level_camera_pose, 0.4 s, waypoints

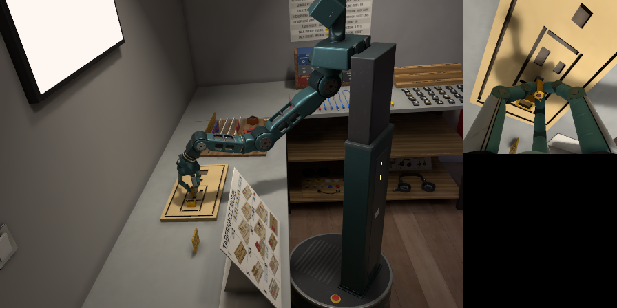R -272 927 1393, 2 100 0, 100 -2 -9, 14, tips 0 -16 152, 13 8 152, -14 8 152. Base. Camera 992, -6 48 87, 99 11 0
R432732598502600500600498491014t500500500i500500500m500500500 B500500500

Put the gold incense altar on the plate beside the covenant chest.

R432734599501600501600499491000t500510496i485492491m514491491
